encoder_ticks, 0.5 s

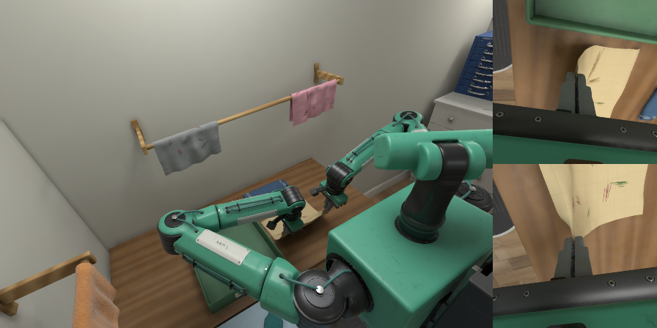R joints 96 38 -100 135 77 -83 8, 416 -111 930, 19 1 -98, 98 0 19, 2. L joints 95 35 -100 135 77 -84 11, 413 97 930, 20 -1 -98, 98 0 20, 2. Torso joints 597. Base. Camera -105 431 1730, 74 -30 -60, -46 -88 -13
3139,2476,909,3584,2929,1100,2144,2,3133,2448,915,3583,2920,1093,2173,2,597,0,0,2048

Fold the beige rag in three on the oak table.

3089,2471,881,3598,2910,1115,2167,3,3089,2441,881,3595,2907,1116,2195,4,601,0,0,2048
